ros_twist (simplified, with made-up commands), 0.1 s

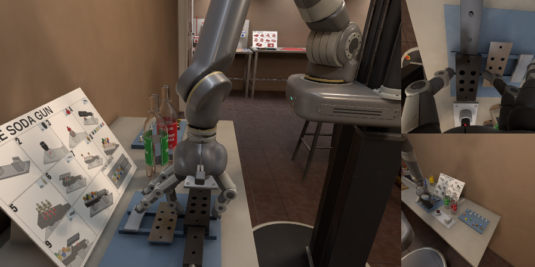R 383 387 57, 3 0 -100, 99 11 3, 63, tips 0 -44 176, 30 124 157, 0 42 178, -30 125 157. Base. Camera 298 879 451, 15 -91 -39, -98 -17 2

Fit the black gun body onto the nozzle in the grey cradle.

twist: {linear: {x: -0.005, y: 0.001, z: -0.020}, angular: {x: 0.00, y: 0.00, z: 0.00}}
gripper: {position: 0.054}
thumb: {thumb_x: 0.000, thumb_y: 0.012, thumb_z: 0.000}
index: {index_x: 0.000, index_y: 0.000, index_z: 0.000}
middle: {middle_x: 0.000, middle_y: -0.012, middle_z: 0.000}
ring: {ring_x: 0.000, ring_y: 0.000, ring_z: 0.000}
cmd_vel: {linear: {x: 0.000, y: 0.000}, angular: {z: 0.00}}
